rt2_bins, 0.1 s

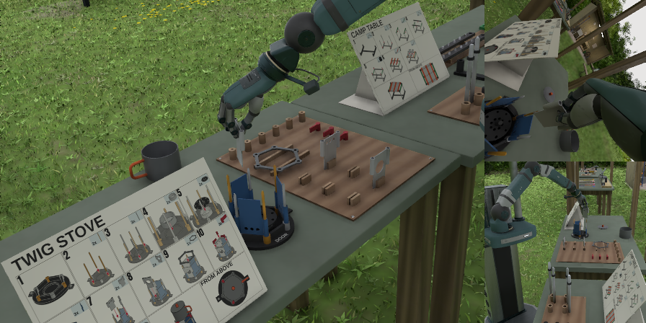R 42 710 226, 24 20 -95, -35 93 11, 0, tips 15 40 124, 21 53 125, 4 52 125. Base. Camera -1003 620 737, 87 7 -49, 3 -99 -10

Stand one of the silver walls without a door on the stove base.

0 119 133 127 126 127 132 255 128 128 128 128 128 128 128 128 128 128 128 128
